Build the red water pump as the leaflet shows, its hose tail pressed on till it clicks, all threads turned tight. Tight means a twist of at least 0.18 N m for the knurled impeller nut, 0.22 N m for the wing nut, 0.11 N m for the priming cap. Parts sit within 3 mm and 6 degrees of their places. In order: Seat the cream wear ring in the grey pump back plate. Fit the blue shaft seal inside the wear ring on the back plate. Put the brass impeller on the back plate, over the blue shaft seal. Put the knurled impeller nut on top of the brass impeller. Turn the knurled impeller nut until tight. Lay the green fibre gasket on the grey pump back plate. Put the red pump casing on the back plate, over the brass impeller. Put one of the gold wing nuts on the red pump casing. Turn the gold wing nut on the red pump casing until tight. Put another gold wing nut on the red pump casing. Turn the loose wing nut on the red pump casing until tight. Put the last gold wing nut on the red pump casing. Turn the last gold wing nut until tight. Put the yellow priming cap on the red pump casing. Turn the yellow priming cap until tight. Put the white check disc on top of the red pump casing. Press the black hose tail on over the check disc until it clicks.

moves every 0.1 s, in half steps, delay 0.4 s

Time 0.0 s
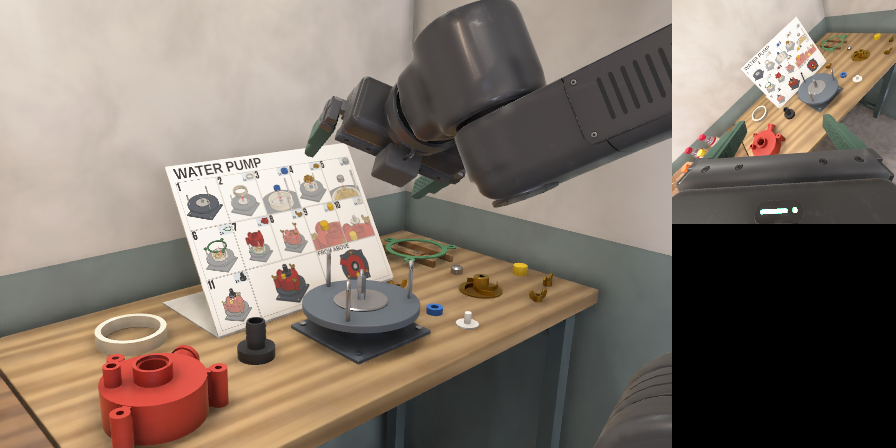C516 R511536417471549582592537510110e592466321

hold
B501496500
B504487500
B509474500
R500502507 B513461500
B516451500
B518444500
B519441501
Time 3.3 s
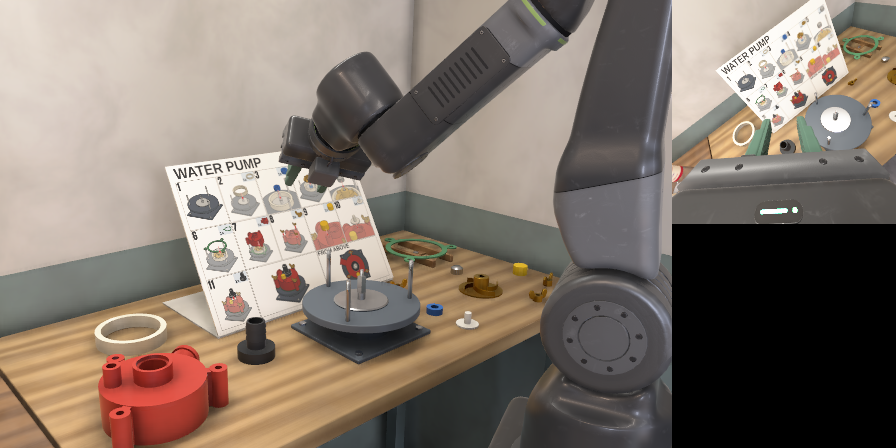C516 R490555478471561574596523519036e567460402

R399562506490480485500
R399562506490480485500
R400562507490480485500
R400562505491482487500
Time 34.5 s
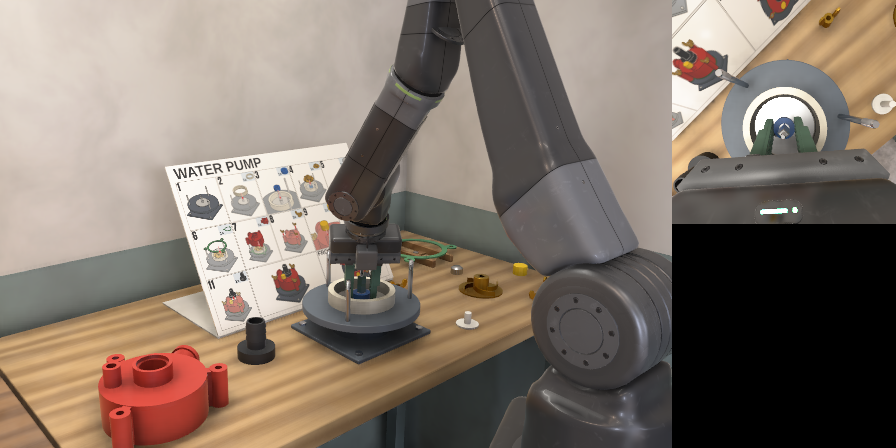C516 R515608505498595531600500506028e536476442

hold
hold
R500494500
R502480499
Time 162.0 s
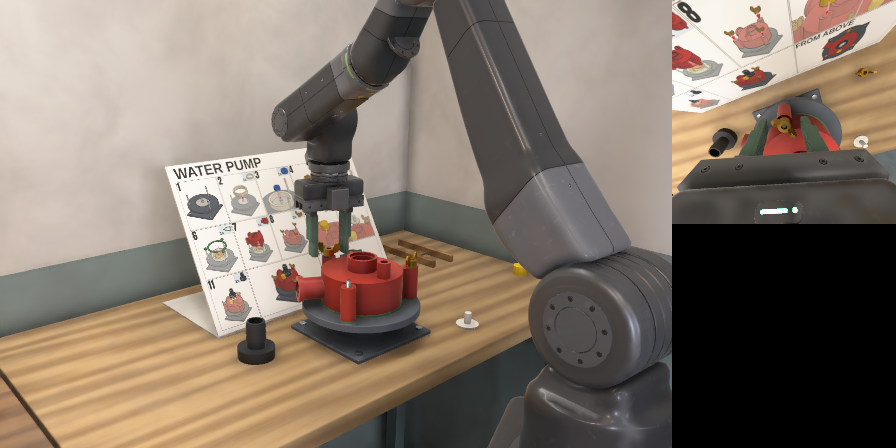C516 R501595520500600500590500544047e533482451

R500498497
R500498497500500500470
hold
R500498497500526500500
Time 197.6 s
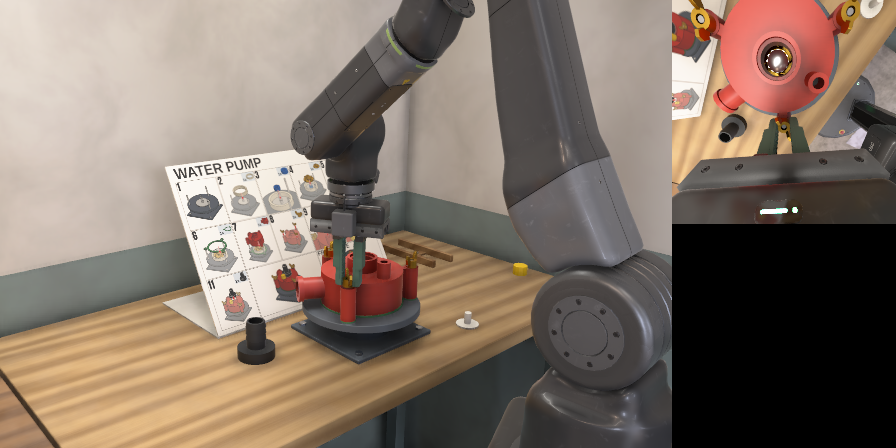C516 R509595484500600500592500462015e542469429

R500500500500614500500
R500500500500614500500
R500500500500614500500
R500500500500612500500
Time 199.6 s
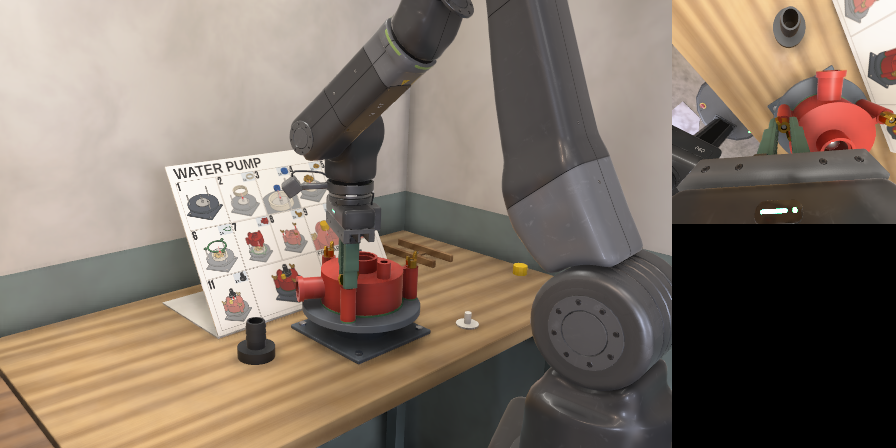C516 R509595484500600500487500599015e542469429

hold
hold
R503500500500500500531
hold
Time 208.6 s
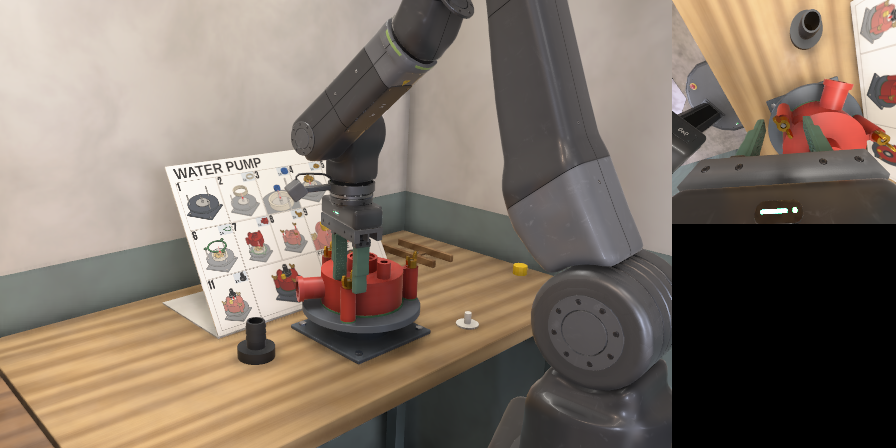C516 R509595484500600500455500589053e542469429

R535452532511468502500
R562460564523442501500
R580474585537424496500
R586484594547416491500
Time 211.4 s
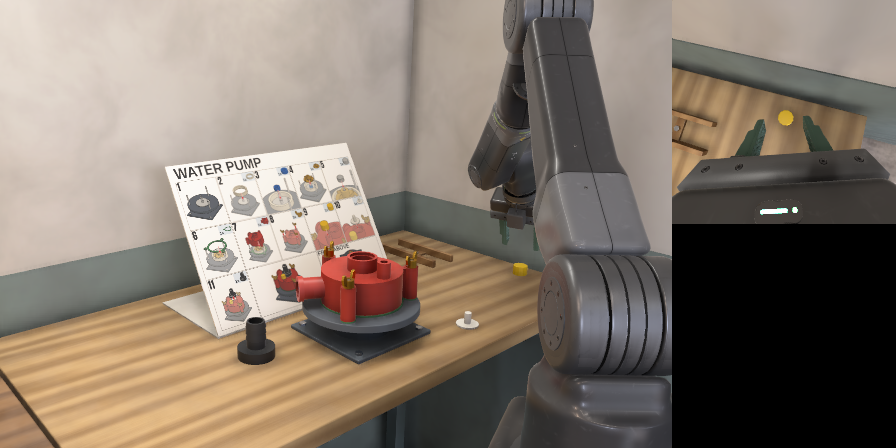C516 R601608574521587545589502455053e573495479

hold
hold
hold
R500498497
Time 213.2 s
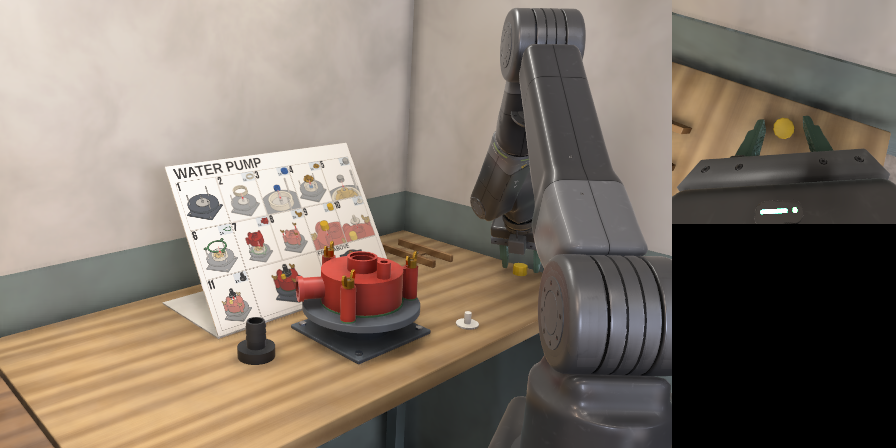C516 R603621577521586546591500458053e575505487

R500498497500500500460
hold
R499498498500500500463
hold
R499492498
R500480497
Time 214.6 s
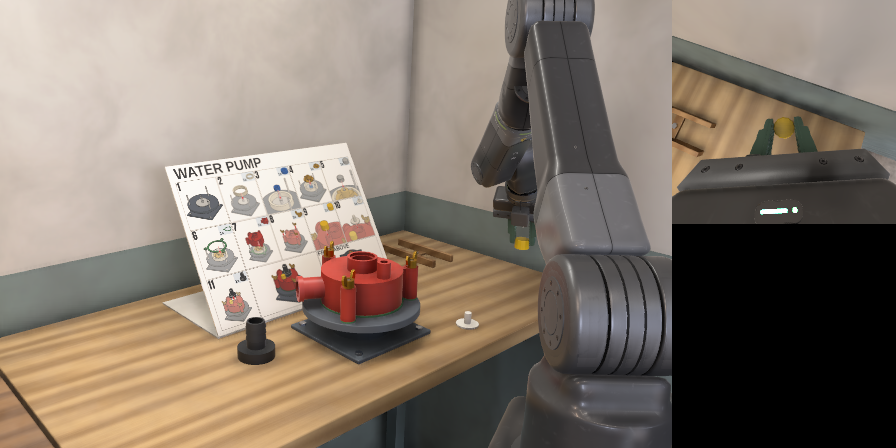C516 R602603576519586546592500462028e574497480

R426456423500488500500
R421474419498488501500
R418490416498488501500
R418498416500486500500
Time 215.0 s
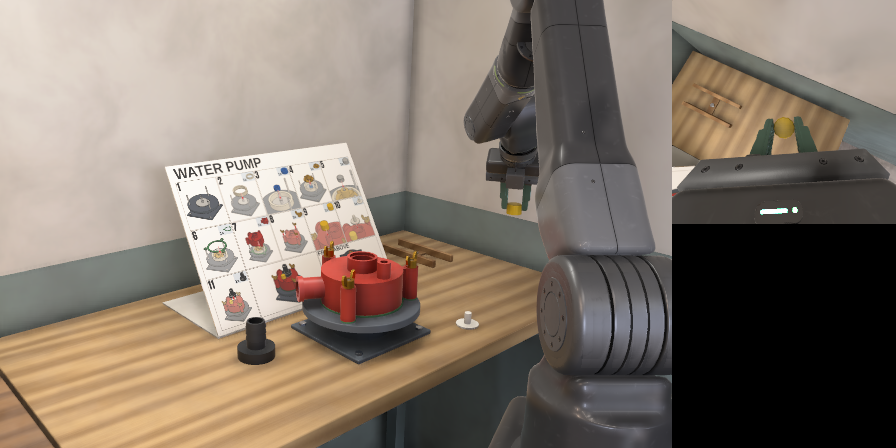C516 R593584567516586548595500469028e571483465

R417500414500486500500
R417500414498488501500
R417502414498488501500
R418502416500488500500
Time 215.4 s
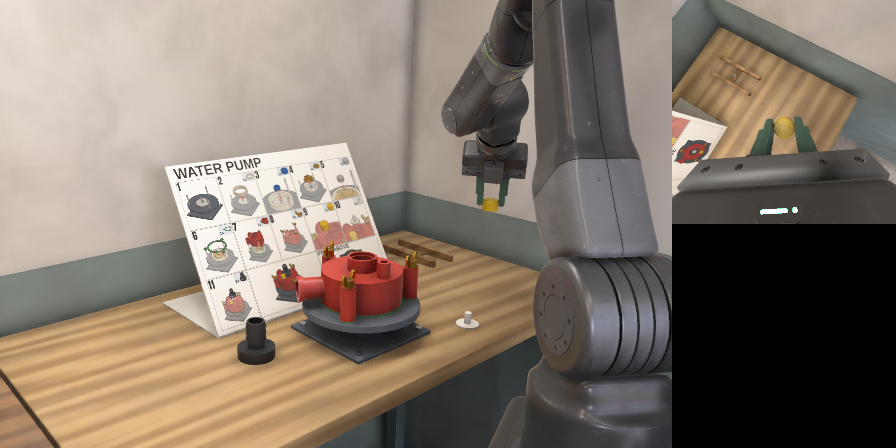C516 R576579549511586549598500478028e565473449

R418502416500488500500
R417502414498488501500
R417502414500488503500
R417502414500488503500
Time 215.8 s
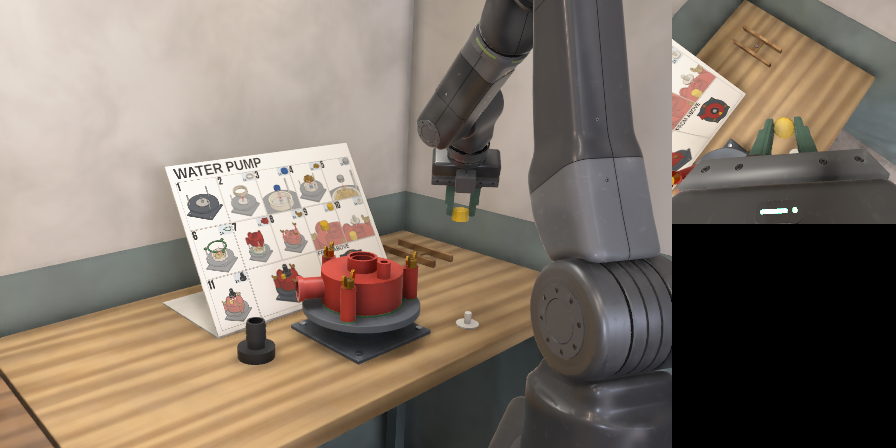C516 R558579531507586550599500487028e561467436

R418506416498488501500
R421510419500490500500
R434514434500492500500
R455518454
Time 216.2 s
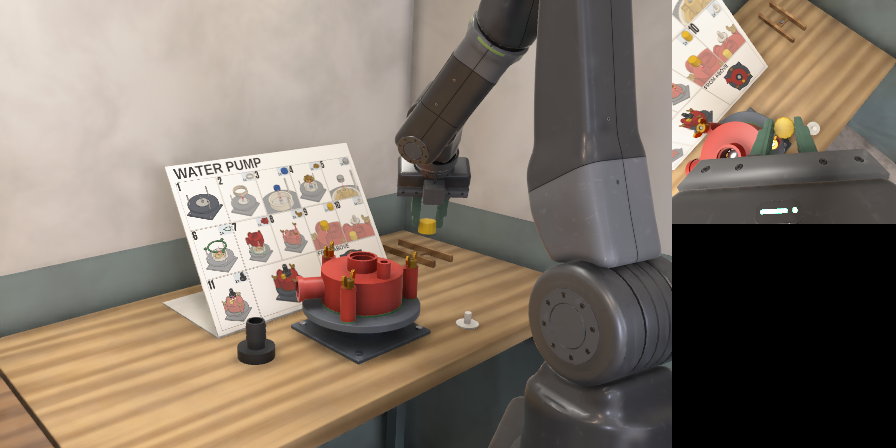C516 R541579513502586551600500496028e559464424

R475516476498498501500
hold
R499502498
hold
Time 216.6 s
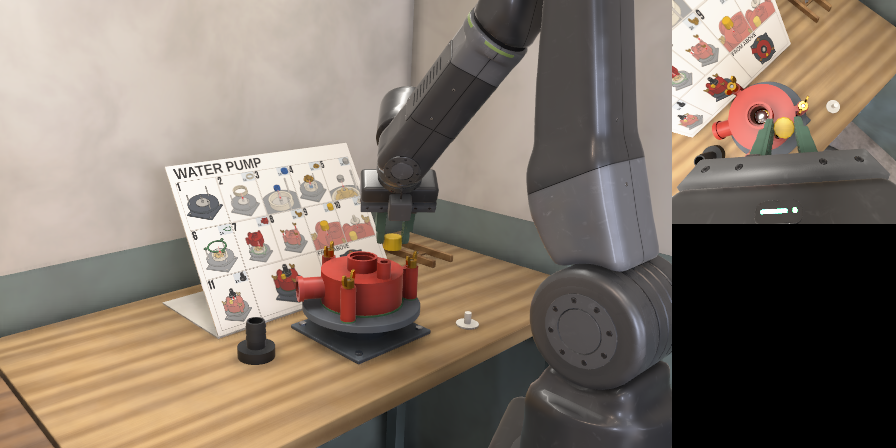C516 R525582498499586551600499503028e557463417

hold
hold
hold
R500508500
R500516500
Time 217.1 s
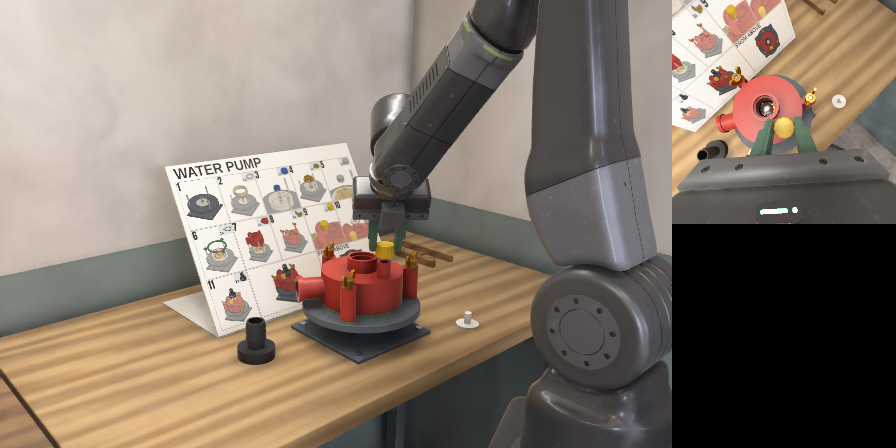C516 R523583496499586550600500503028e556463417

R499518498
R499516498501502502500
R502508499501520502500
R502502499500542500500
R504502499500562500500
R503502498500572500500
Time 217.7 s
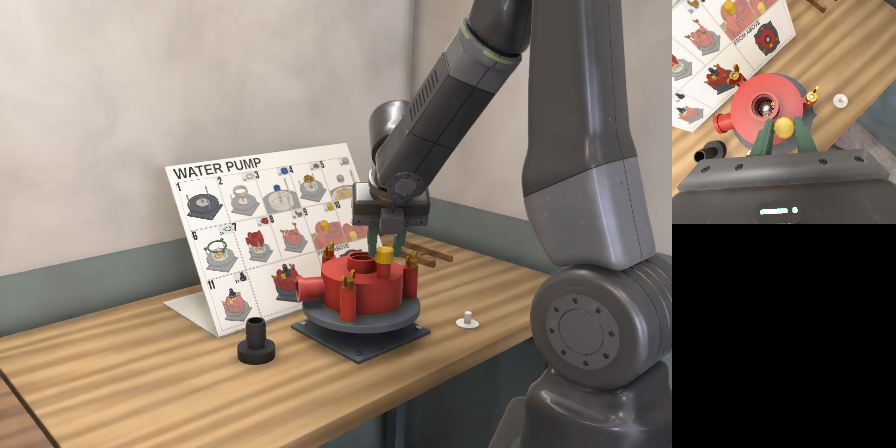C516 R523586496499586550600500503028e554464420

R503502498500578500500
R503502498501578502500
R503502498501578502500
R503502498500578500500
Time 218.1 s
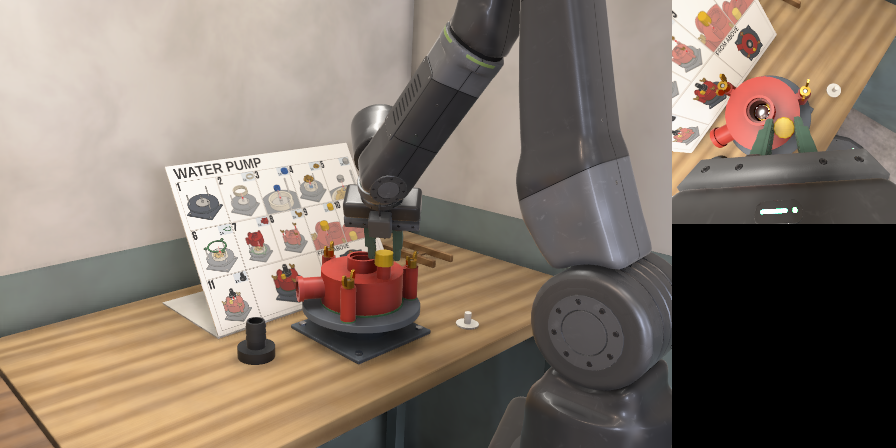C516 R524587496512586549597500476028e549465421

R502502496500578500500
R502502496500574500500
R502502496500560500500
R500500497500542500500
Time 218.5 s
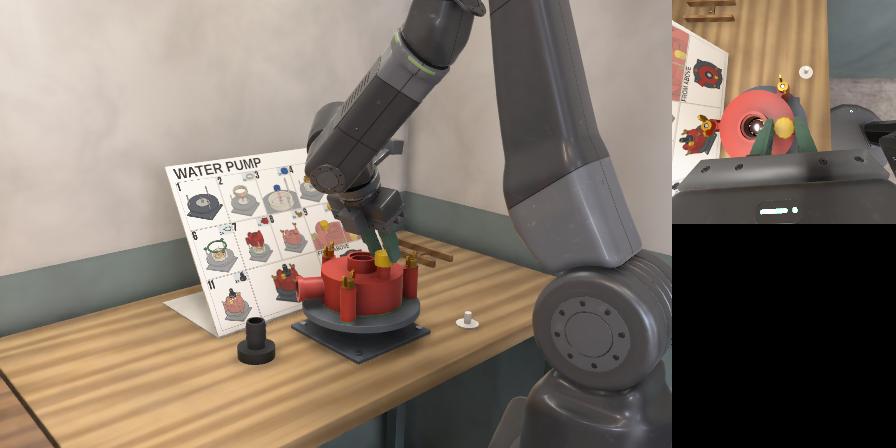C516 R524587496537586534569500427028e540469427

R500500497500522500500
hold
hold
R499500498501500502513
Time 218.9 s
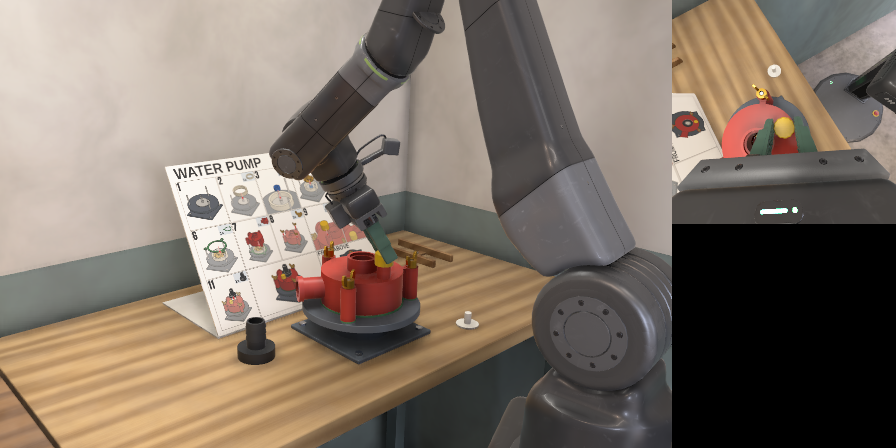C516 R525587495549586511523500403028e534473434

hold
R500500500500500500500
hold
R500500497498496501500
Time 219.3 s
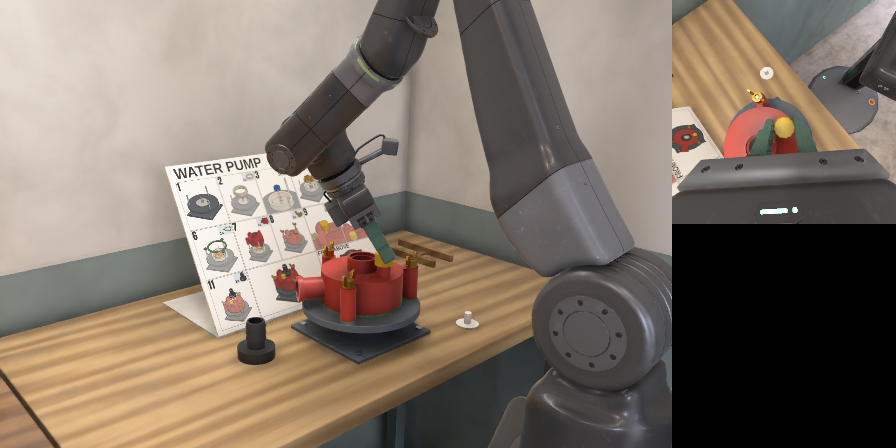C516 R525587495550586507514500401028e533474435

R500496497488474514500
R500494497473450524500
R500494497466432532500
R496498498467422533500
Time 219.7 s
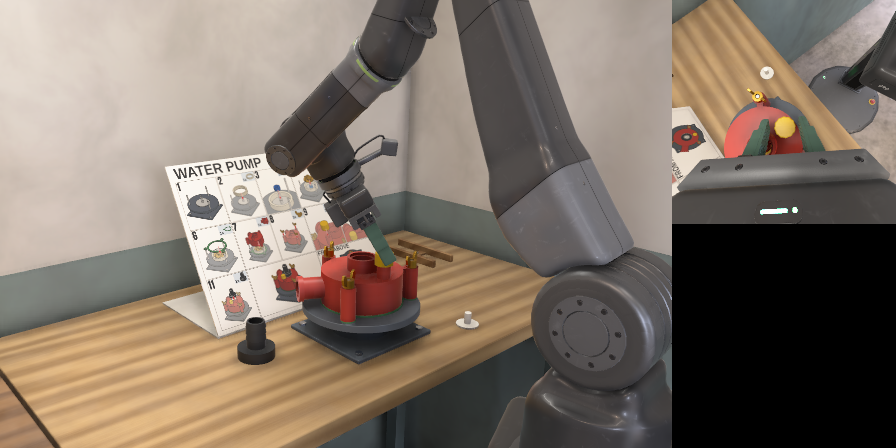C516 R525587495550586507514500401041e533474435

R496500498473418531500
R498504497476416529500
R498506497482416530500
R497506500488414528500
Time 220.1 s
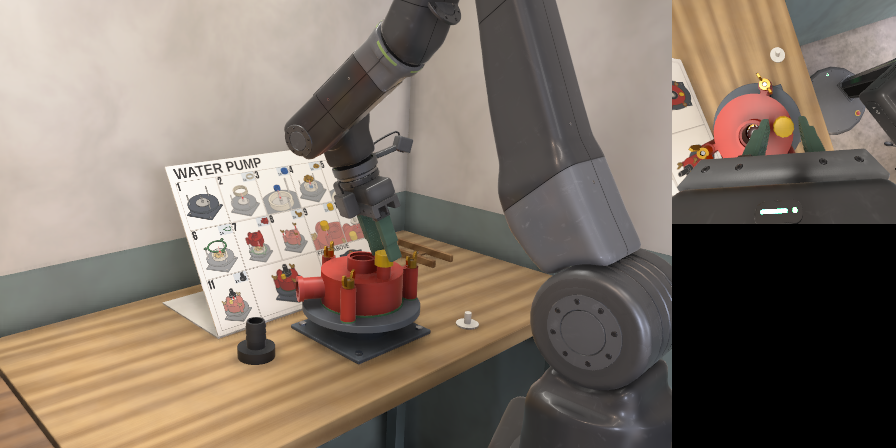C516 R524587495531595505552487415041e540471433

R499502498492410520500
R499500498495406511500
R500500497498410504500
R500500497500420500500
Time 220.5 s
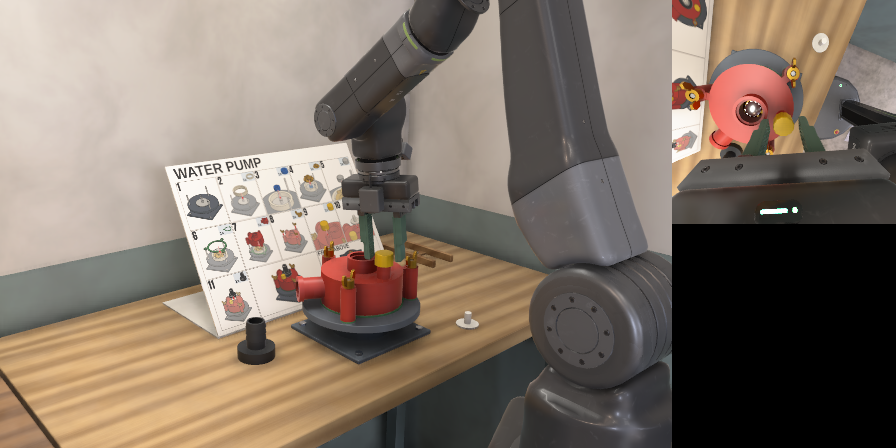C516 R524588495507600501593494463041e547468431

R500500497500452500500
R499498498500482500500
hold
hold
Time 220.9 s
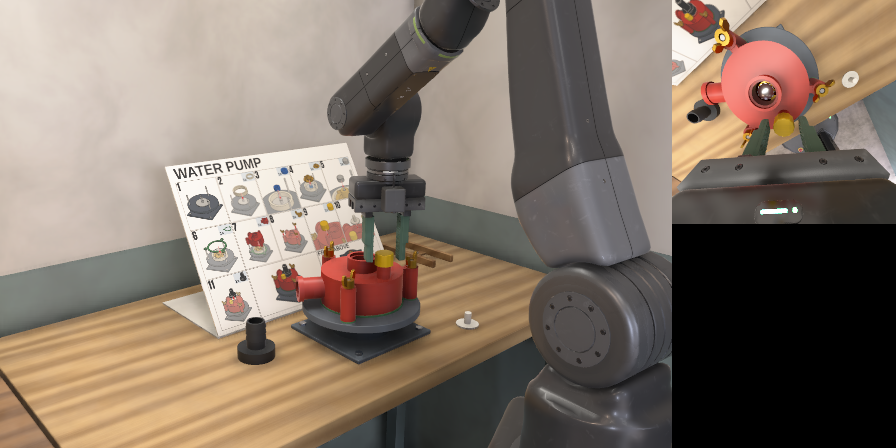C516 R523588495500600500596500528041e549468431

R502500499500500500460
hold
hold
R500498497
hold
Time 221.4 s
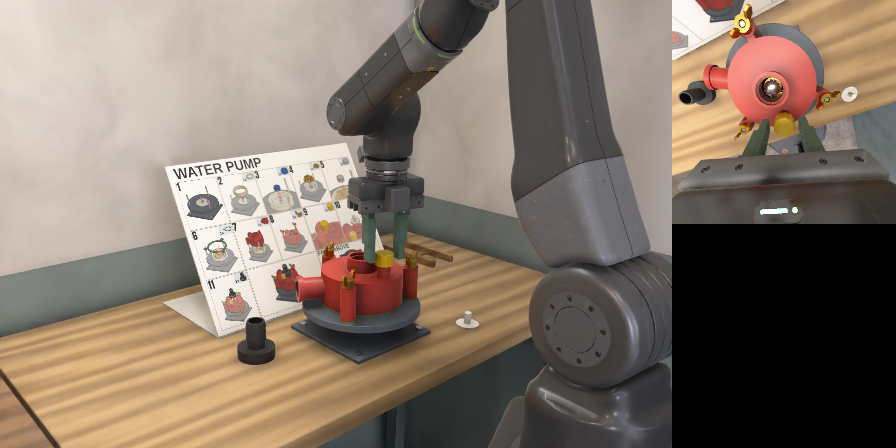C516 R523588495500600500591500542041e549468431

hold
R500498497500508500500
R500498497500548500500
R500498497500590500500
R500498497500610500500
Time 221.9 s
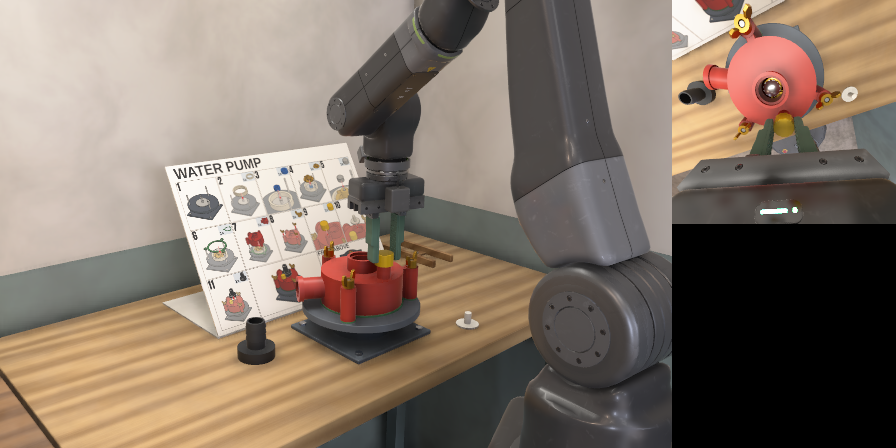C516 R523588495500600500591500542028e549468431

R500498497500612500500
R500498497500614500500
R500498497500614500500
R500498497500614500500
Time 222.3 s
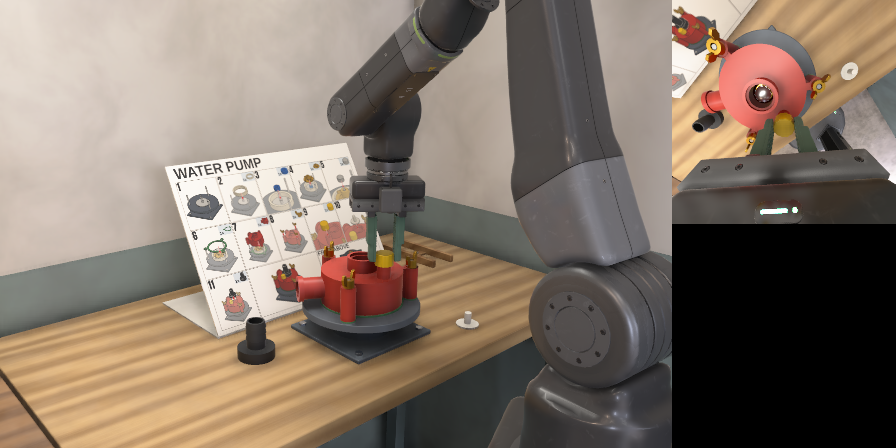C516 R523588495500600500600500499028e549468431

R500498497500614500500
R499498498500614500500
R499498498499614498500
R499498498500614500500
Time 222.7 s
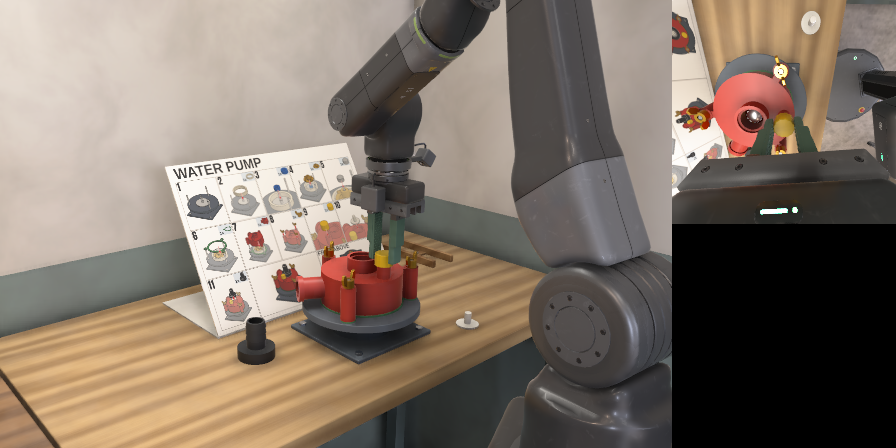C516 R524588495500600500566500425028e549467431

R499498498500614500500
R499498498498614501500
R499498498500614500500
R500498500500614500500
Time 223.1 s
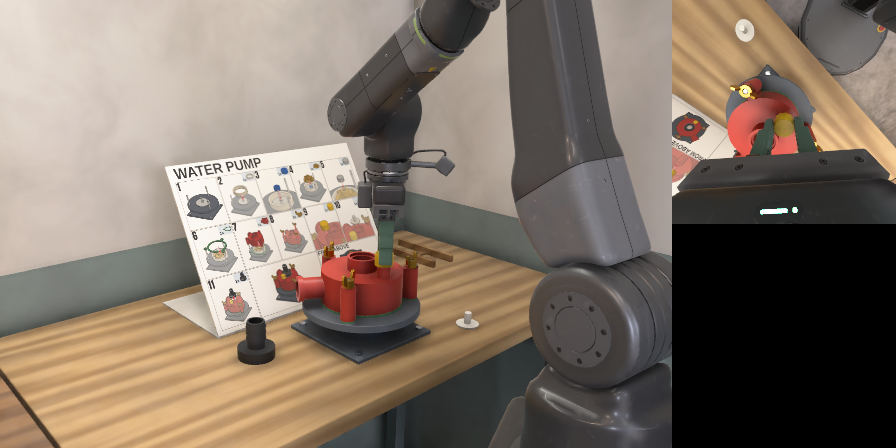C516 R524588495500600500488500401028e549468431

R500498500500614500500
R500498500500614500500
R500498500501614502500
R500498500501614502500
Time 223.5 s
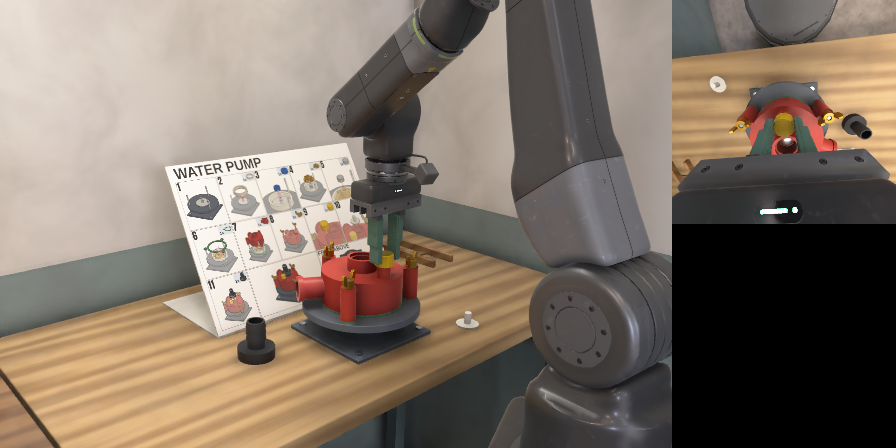C516 R524589494501600500418500443028e549468431

R500498500500614500500
R500498500500614500500
R502498499500614500500
R502498499500614500500
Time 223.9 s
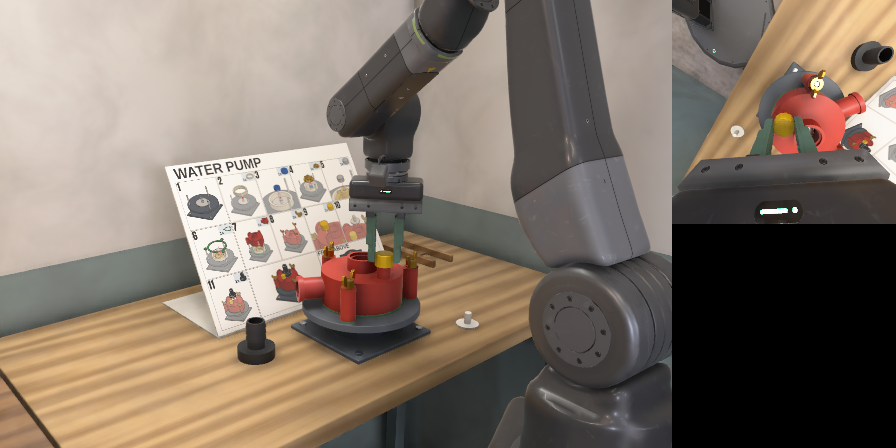C516 R523589494500600500403500523028e549468431

R502498499500614500500
R502498499502614499500
R502498499502614499500
R502498499500614500500
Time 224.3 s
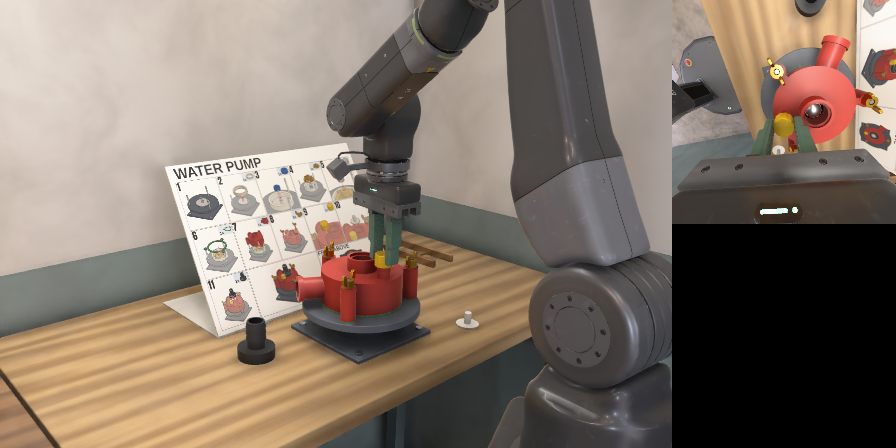C516 R523589494500600499452500588028e549468431

R502498499500606500500
R502498499500568500500
R502498499500526500500
hold
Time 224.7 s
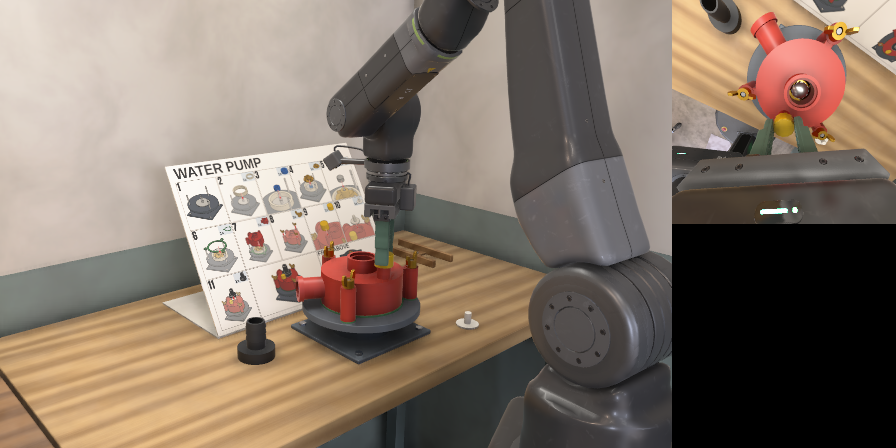C516 R523589495500600500534500594028e549468431

hold
R502498499500500500513
hold
hold
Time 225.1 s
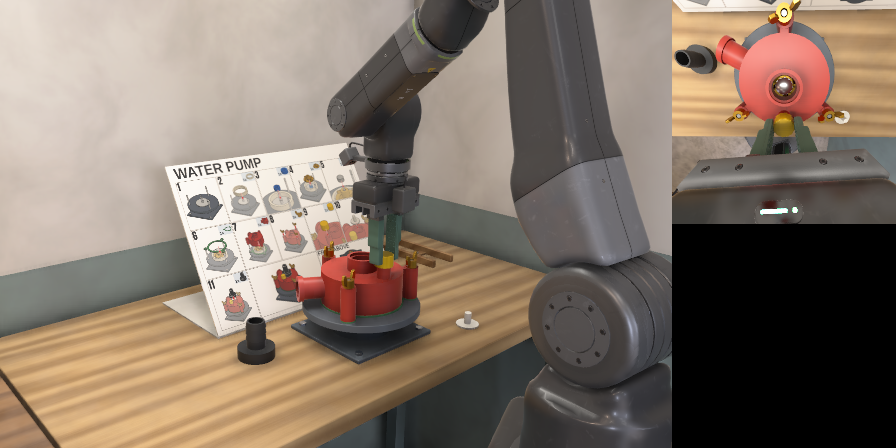C516 R523589495500600500569500573028e549468431

hold
R500500497500492500500
R500500497500452500500
R500498497500410500500
R500498497500390500500
R500498497500388500500
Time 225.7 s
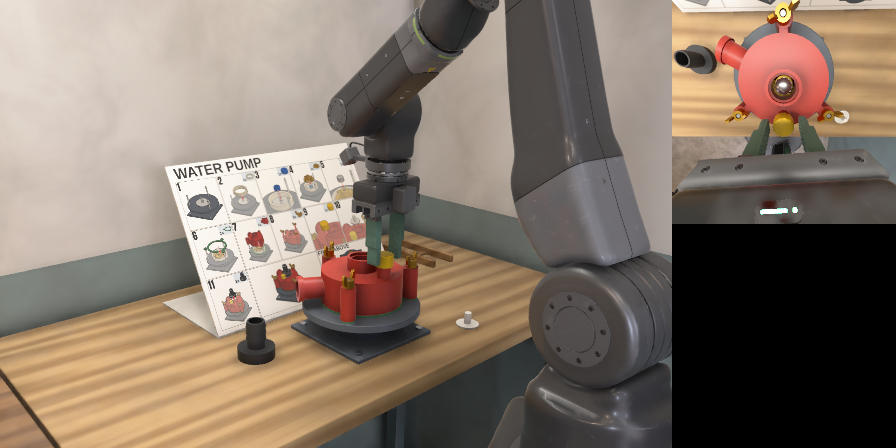C516 R523589495500600500569500573041e549468431

R500500497501386502500
R500500500501386502500
R502498499500386500500
R500498497500386500500
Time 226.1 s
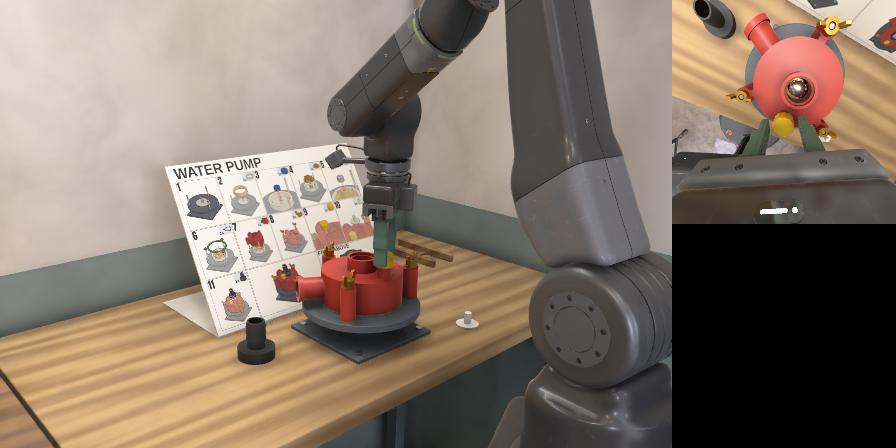C516 R523589495500600500521500598041e549468431

R500498497500386500500
R500500497500386500500
R500500500500386500500
R500500500500386500500
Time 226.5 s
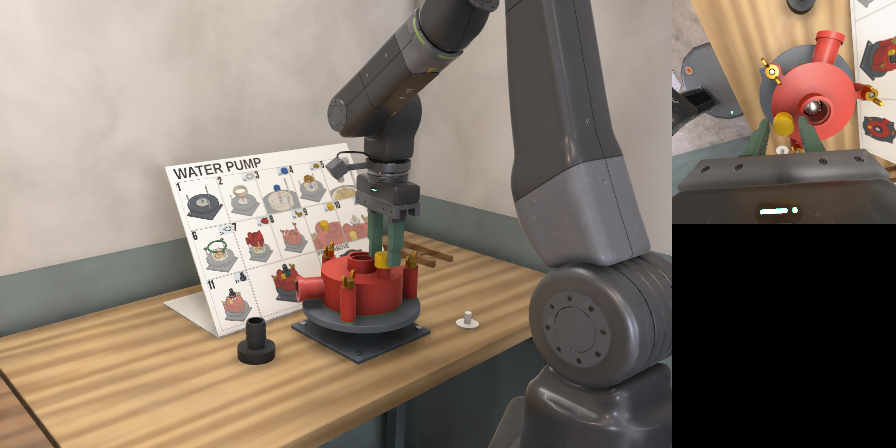C516 R523589495500600500441500581041e549468431

R502498499500386500500
R500498497501386502500
R500498497501386502500
R500498497500386500500
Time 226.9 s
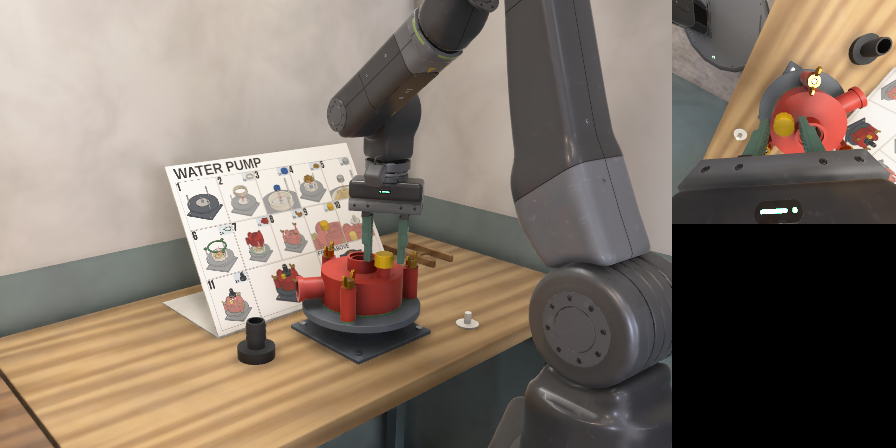C516 R523589495500600500400500510041e549468431

R500500497502386499500
R500500500502386499500
R502498499500386500500
R500498497500386500500
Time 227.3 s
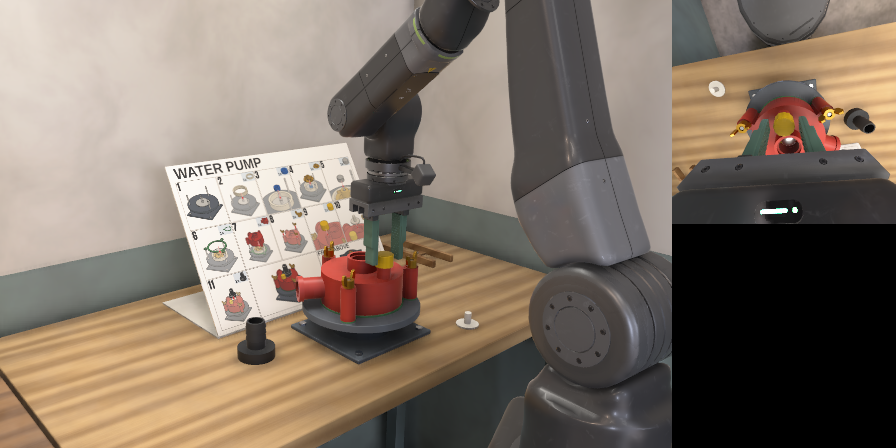C516 R523589495500600500427500432041e549468431

R500498497500386500500
R500500497500386500500
R500500500500386500500
R500500500500386500500
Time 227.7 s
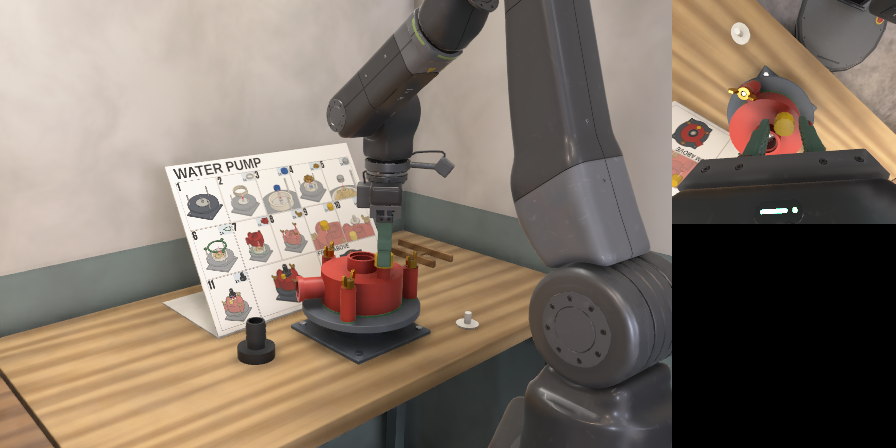C516 R523589495500600500502500400041e549468431

R500498497500386500500
R500498497501388502500
R500498497501388502500
R502498499500394500500
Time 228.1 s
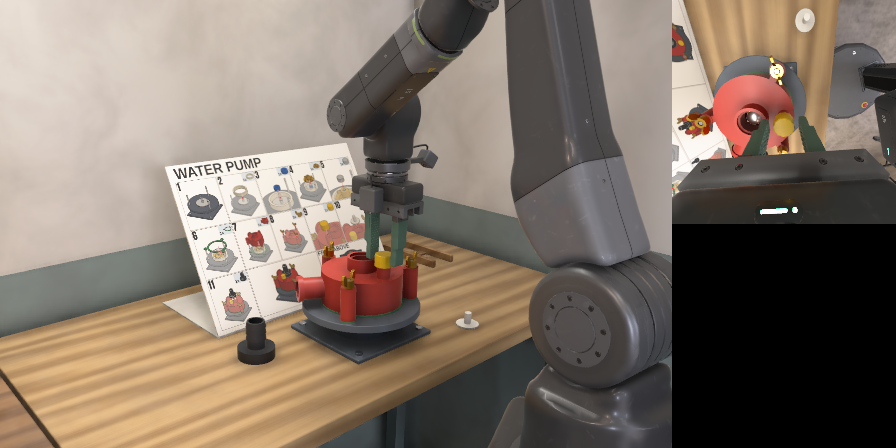C516 R523589495500600500576500435041e549468431

R502500499500432500500
R502500499500474500500
hold
R499498498
